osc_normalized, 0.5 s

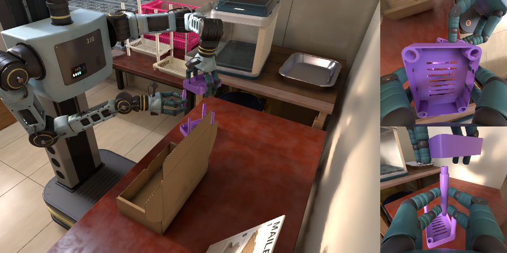R 415 171 776, 77 63 -9, 64 -77 0, 6, tips 19 -10 130, 19 13 131, -19 12 130, -19 -10 129. L 468 213 843, -11 0 -99, -95 28 10, 80, tips 18 47 131, 19 -50 130, -19 -50 131, -19 47 131. Base. Camera 868 -600 1352, -38 70 -61, 87 49 2

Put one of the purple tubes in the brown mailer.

[-0.258, -0.252, 0.019, -0.045, 0.242, 0.203, 1.00, 0.001, -0.009, 0.011, 0.000, 0.000, -0.006, 0.000, -0.006, -0.006, 0.000, -0.008, 0.006, -0.002, 0.001, 0.001, 0.000, 0.000, 0.000, -0.17, 0.000, 0.000, 0.000, 0.000, 0.000, 0.000, 0.000, 0.000, 0.000, 0.000, 0.000, 0.000, 0.000, 0.000, 0.000]
